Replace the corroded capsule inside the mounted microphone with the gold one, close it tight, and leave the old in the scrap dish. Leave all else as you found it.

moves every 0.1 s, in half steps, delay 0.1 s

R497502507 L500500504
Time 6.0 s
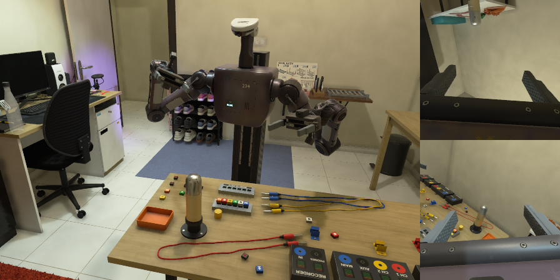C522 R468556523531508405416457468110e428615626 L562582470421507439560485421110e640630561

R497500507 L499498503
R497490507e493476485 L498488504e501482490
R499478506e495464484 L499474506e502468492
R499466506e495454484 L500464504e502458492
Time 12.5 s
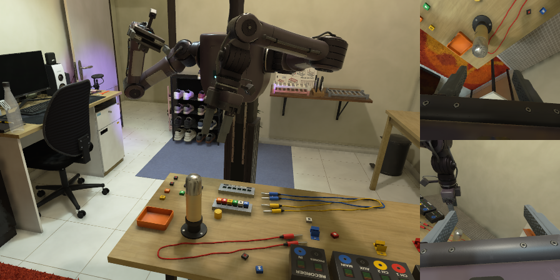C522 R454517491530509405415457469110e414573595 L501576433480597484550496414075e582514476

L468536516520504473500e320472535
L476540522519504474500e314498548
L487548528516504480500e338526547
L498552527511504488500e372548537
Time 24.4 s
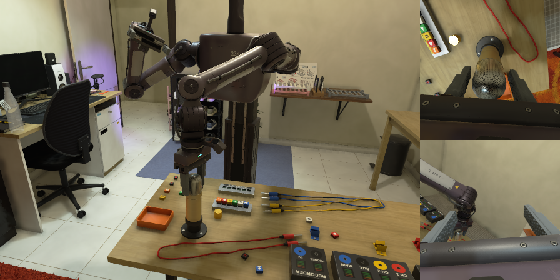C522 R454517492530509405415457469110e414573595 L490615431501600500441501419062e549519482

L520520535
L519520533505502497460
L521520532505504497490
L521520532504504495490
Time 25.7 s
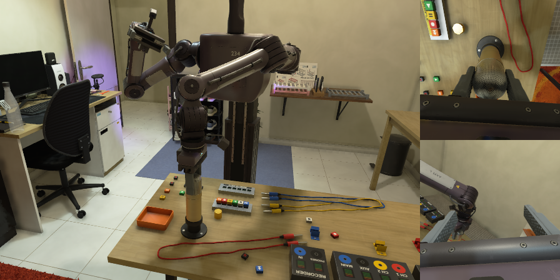C522 R454517492530509405415457469110e414573595 L491615432501600501478501402048e550521481

L516522544505396492500
L516522544505396492500e446542520
L516522544505396492500e447530525
L516522544503396491500e444528524
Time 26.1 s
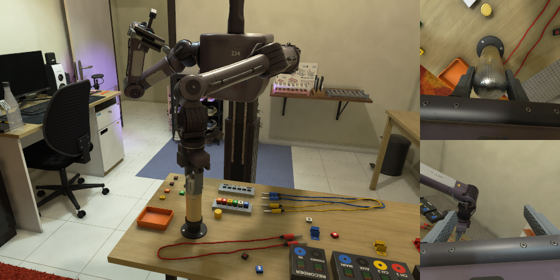C522 R454517492530509405415457469110e414573595 L491615432500600501560501420048e550526481

L518522543503396491500e445528526
L518522543503396491500e446534523
L518522543503396491500e445538526
L518522543503396491500e445532526
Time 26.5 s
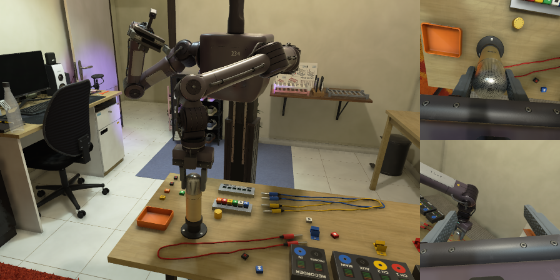C522 R454517492530509405415457469110e414573595 L490615432500600501600501494048e551525480

L518522543503396491500e445530526
L518522543505396490500e441530523
L518522543505398490500e439532527
L518522543505398490500e441534523
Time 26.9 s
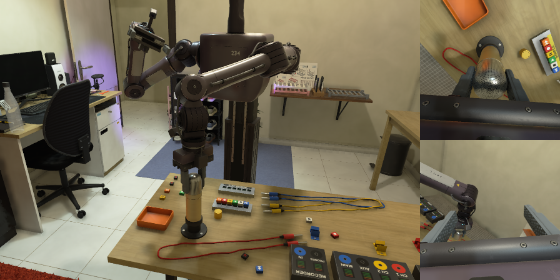C522 R454517492530508405415457469110e414573595 L490615432499600500561500579048e551525480

L518522543505398490500e441532523
L519522545505398490500e444528524
L519520545506398491500e445530526
Re502504484 L519520545506396491500e442532525
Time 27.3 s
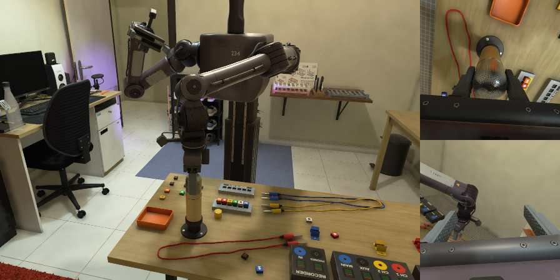C522 R454517492530509405415457469110e414572595 L490615432500600500491500600048e551525480

L518520543506396491500e441526526
L518520543506408491500e442528525
L518520543505426492500e447534525
L518520543506452494500e449534524
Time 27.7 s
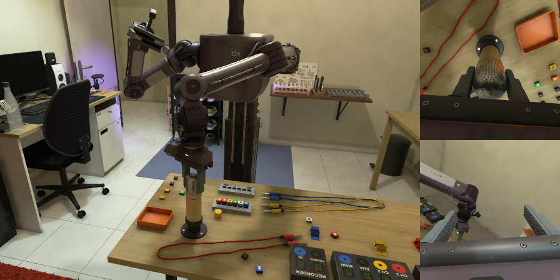C522 R454517492530509405415457469110e414573594 L490615432500600500422500563048e551525480

L518520543506482494500e447532525
Le445530526
hold
hold
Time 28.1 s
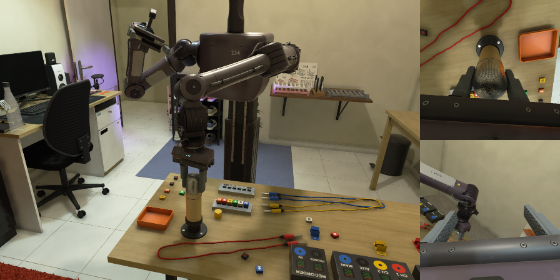C522 R454517492530509405415457469110e415573595 L490615432500600501412500547048e551525480

hold
L518520546506510494514
hold
hold
hold
